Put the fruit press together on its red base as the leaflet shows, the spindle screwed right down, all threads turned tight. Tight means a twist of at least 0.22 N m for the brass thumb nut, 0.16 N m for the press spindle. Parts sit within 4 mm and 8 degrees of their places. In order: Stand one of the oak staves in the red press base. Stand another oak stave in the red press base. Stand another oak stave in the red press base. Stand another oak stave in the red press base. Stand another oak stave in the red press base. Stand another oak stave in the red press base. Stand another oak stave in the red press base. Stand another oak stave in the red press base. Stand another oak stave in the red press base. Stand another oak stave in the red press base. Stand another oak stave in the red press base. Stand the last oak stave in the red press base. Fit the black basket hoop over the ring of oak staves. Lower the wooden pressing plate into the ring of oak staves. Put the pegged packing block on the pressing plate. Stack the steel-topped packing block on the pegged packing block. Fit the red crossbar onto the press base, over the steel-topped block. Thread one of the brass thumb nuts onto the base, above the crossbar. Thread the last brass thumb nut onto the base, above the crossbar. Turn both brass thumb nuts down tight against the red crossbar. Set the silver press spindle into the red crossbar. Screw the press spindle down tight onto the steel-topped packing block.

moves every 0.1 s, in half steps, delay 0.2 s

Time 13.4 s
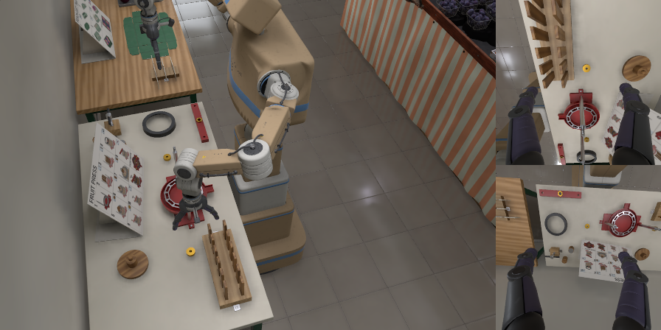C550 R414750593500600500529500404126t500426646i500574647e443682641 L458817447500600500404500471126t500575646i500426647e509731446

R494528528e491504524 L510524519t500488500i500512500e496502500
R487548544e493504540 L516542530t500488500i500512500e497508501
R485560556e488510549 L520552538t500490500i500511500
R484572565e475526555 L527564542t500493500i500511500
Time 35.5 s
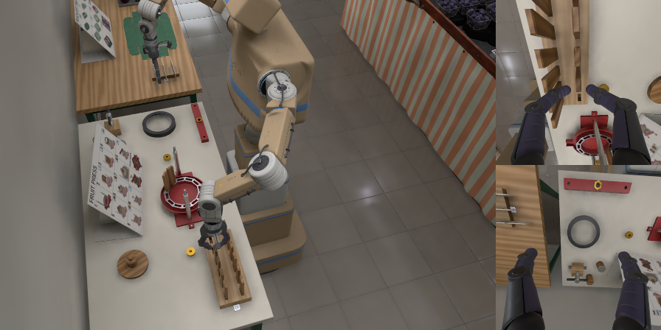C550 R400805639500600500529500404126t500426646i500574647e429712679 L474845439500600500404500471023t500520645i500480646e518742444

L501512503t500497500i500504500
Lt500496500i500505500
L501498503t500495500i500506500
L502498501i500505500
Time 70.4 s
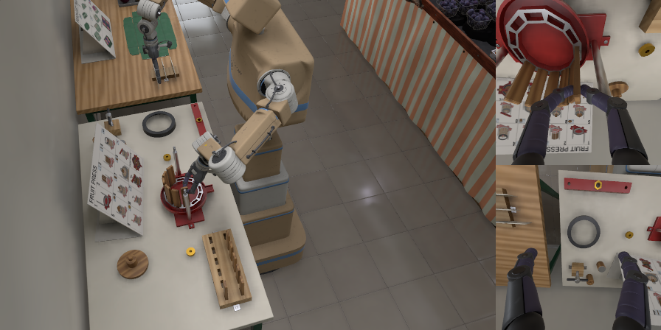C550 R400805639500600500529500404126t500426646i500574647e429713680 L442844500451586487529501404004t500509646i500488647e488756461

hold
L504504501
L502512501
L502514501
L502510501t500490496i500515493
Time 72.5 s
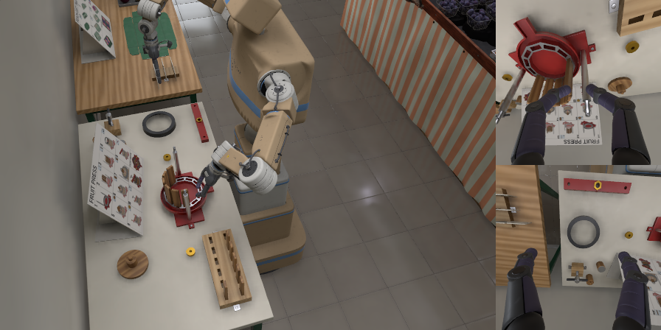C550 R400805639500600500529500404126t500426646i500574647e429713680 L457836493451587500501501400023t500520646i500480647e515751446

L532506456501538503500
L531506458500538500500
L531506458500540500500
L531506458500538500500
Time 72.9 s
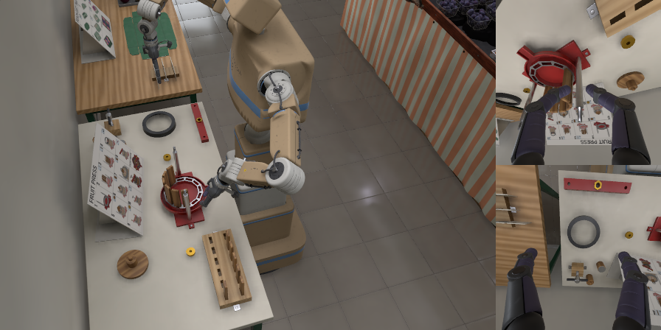C550 R400805639500600500529500404126t500426646i500574647e429713680 L462837486451586512477501403023t500520646i500480647e533747443

L531506458500538500500
L531506458498538499500
L530506460498538499500
L530504460500536500500
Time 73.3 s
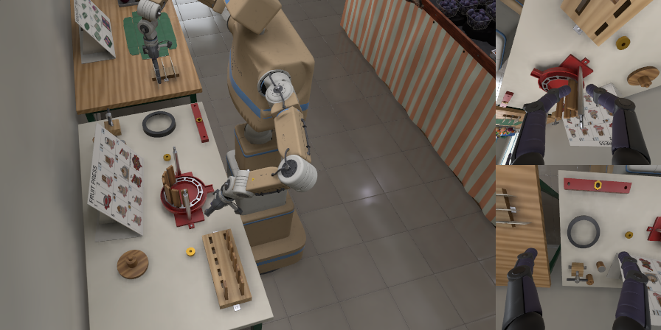C550 R400805639500600500529500404126t500426646i500574647e428713680 L468839477456586525451501413023t500520646i500480647e541743443

L528504459500536500500
L530506460500538500500
L529506462500538500500
L528506459500538500500
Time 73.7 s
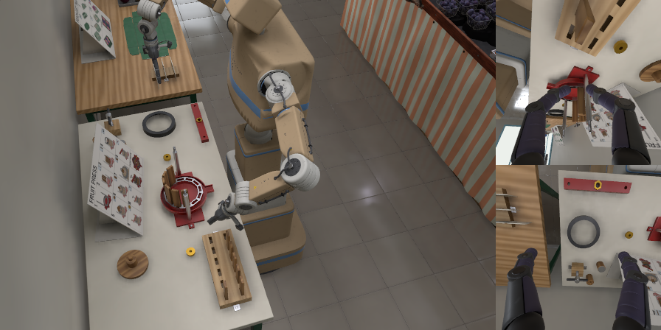C550 R400805639500600500529500404126t500426646i500574647e428713680 L475841467466586537427500432023t500520646i500480647e542743443

L528506459498538499500
L529506462498536499500
L525502469500532500500
L521500474500526500500
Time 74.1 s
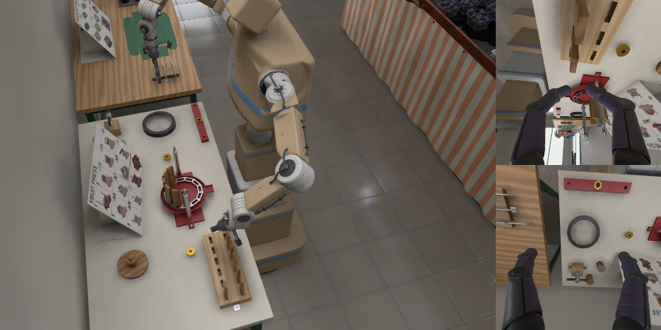C550 R400805639500600500529500404126t500426646i500574647e428713680 L481843459475586544413500451023t500520646i500480647e537744443

L512500485498516499500
hold
hold
hold
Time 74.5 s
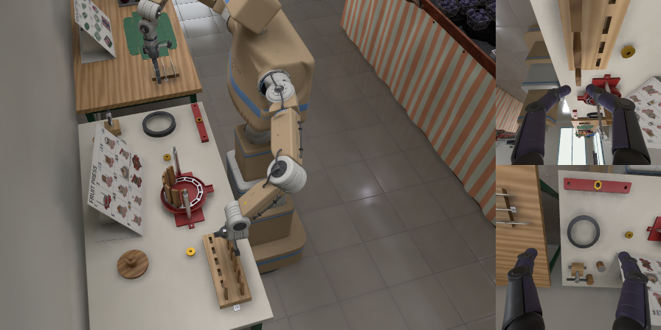C550 R400805639500600500529500404126t500426646i500574647e429713680 L486844453485586548404500471023t500520646i500480647e532745443

hold
hold
L500498504
hold
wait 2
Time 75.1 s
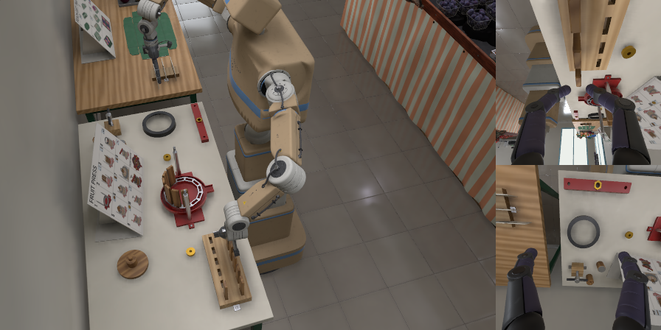C550 R400805639500600500529500404126t500426646i500574647e429713680 L486844453486587548404500472023t500520646i500480647e532745443

L501518503
L500538504t500494500i500506500
L500538504
L501524503t500494500i500506500
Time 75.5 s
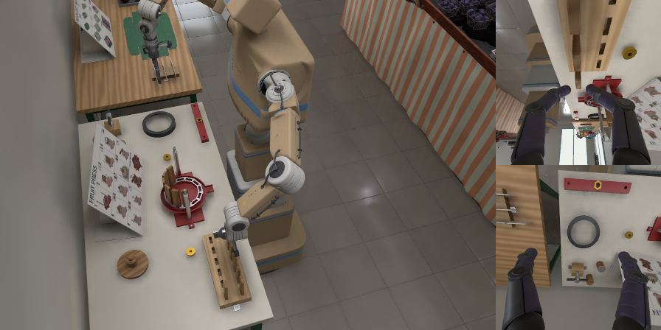C550 R400805639500600500529500404126t500426646i500574647e429713680 L486847453486587548404500472023t500520646i500481647e531746443

L504512501t500494500i500506500
L504504501t500494500i500506500
Lt500494500i500506500
L501500503t500496498i500506497
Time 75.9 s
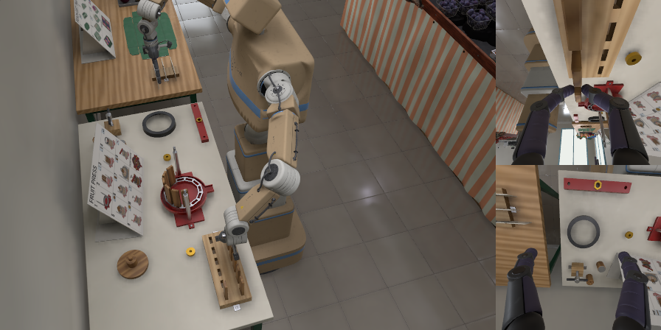C550 R400805639500600500529500404126t500426646i500574647e429713680 L486852453486587548404500472008t500512647i500487647e528749443

Lt500492496i500514493
L501498503t500488493i500521489
L501484503
L501466503t500487494i500521490
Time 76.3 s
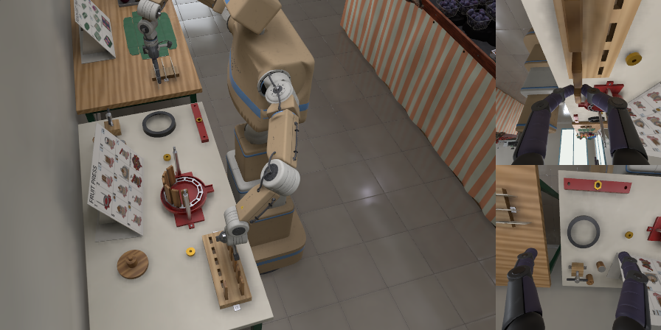C550 R400805639500600500529500404126t500426646i500574647e429713680 L486852453486587548404500472005t500510646i500489647e528749443

L501442503
L500430506500498500500
L483450528500486500500
L465476553500472500500
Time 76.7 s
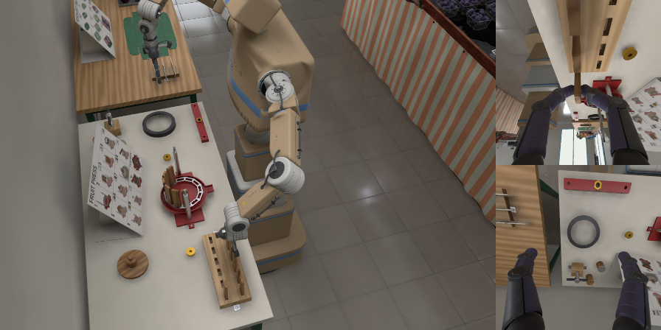C550 R400805639500600500529500404126t500426646i500574647e429713680 L485844453486587548404500471004t500510646i500489647e531746443

L455488567502464501500
L453490568502462501500
L452490570502460501500e498496499
L452490570499460502500
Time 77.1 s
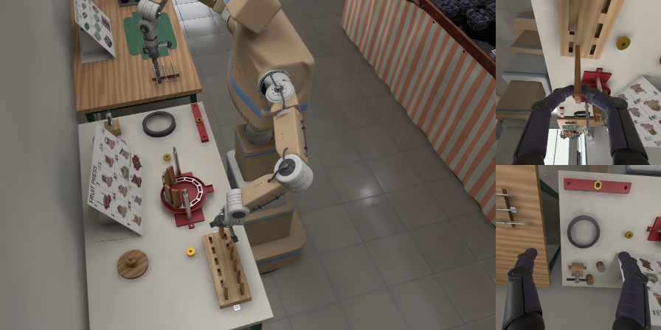C550 R400805639500600500529500404126t500426646i500574647e428713680 L479840461478587545410500456004t500510646i500489647e537743443

L455488567499462502500
L458490570500462500500
L460490571502462501500
L462490573502462501500
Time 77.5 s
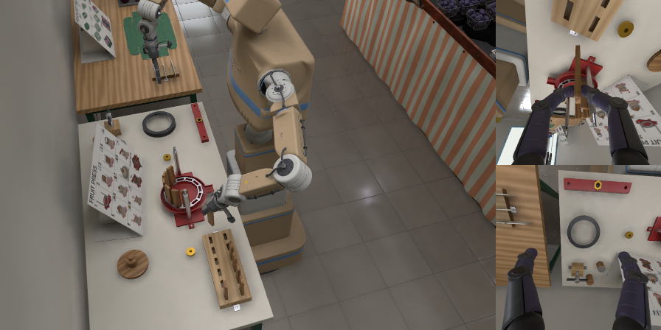C550 R400805639500600500529500404126t500426646i500574647e428713680 L467838477465587536428500430004t500510646i500489647e536743443

L465490575500462500500
L466490573499462502500e432522510
L470492574499462502500
L472492575500462500500
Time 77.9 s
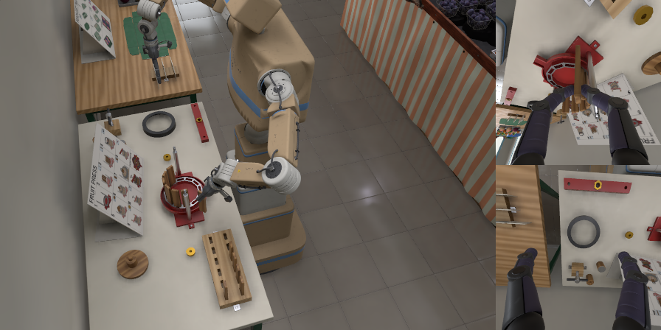C550 R400805639500600500529500404126t500426646i500574647e428713680 L460837490458587527447500415004t500510646i500489647e528747443

L475492578500462500500
L477492577500462500500
L481492578500462500500
L481490578500462500500
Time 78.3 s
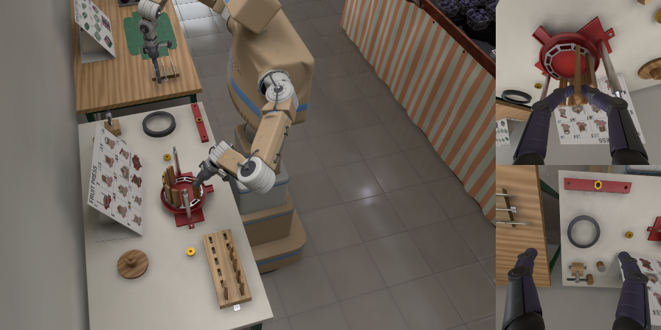C550 R400805639500600500529500404126t500426646i500574647e429713680 L453836507452587513475500403004t500510646i500489647e510752447

L482490576498462499500e328486653
L479490578498462499500e346466685
L480490576498462499500e385450690
L480492574498460499500e420442683
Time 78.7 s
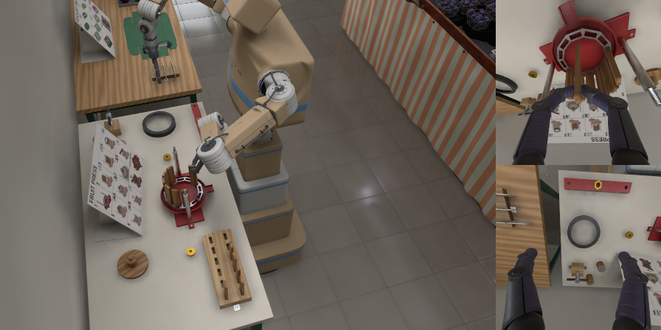C550 R400805639500600500529500404126t500426646i500574647e429713680 L448834523450587501500501400004t500510646i500489647e478754469

L475500555498466499500e460452634
L466510534498476499500e487478574
L459518512500486500500e499504519
L457524494e505518482
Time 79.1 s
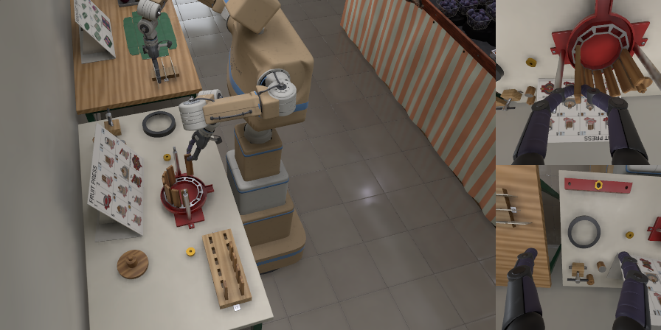C550 R400806640500600500529500404126t500426646i500574647e429713680 L442834537451586488524500403004t500510646i500489647e460744504

L464522486
L470518489
L485510494
L496502499
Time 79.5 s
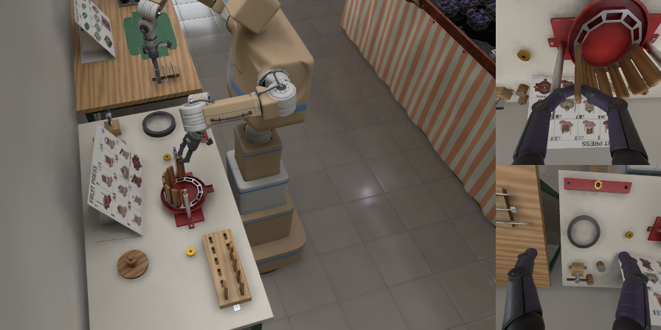C550 R400805639500600500529500404126t500426646i500574647e429713679 L434839536452587486529500404004t500510646i500489647e460746504

hold
hold
L501498496
L503498493502498501500
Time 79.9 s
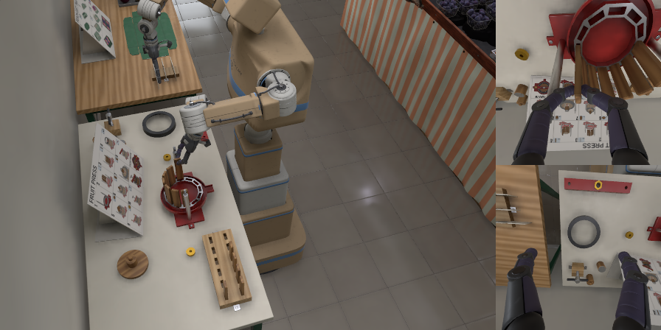C550 R400805640500600500529500404126t500426646i500574647e429713680 L432840536452587486528500404004t500510646i500489647e461747503

L503498493
L503500497
L503504499
L504508500
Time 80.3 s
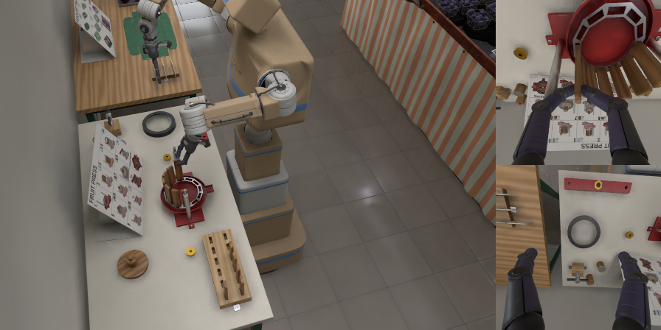C550 R400806640500600500529500404126t500426646i500574647e429713680 L432840535452587486529501404004t500510646i500489647e461747502

L505510498
L504512500
L503506499
L503500499
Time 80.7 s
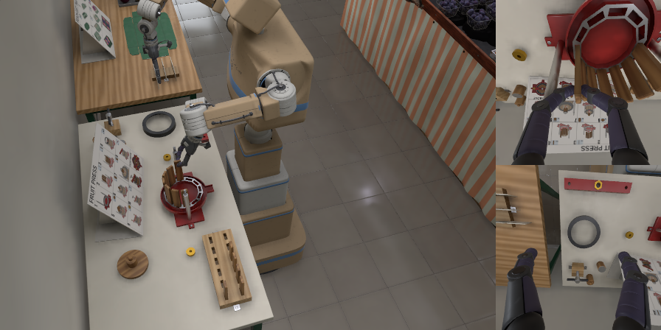C550 R400806640500600500529500404126t500426646i500574647e429713680 L432843534452587486529501404004t500510646i500489647e461749502

hold
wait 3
L504496495
hold
hold
